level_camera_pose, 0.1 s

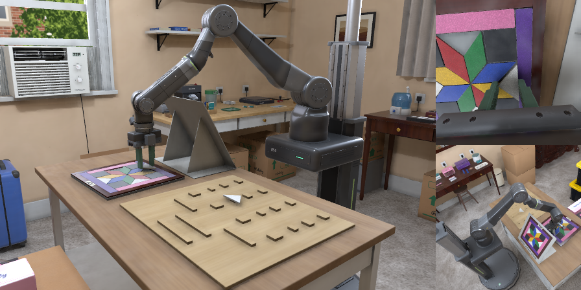R -255 390 1251, 1 100 0, 73 0 68, 36. Base. Camera 428, 0 25 97, 100 0 0
R436597563501600500573500568036 B500500500

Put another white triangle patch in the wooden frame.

R436598563500600500574499567032
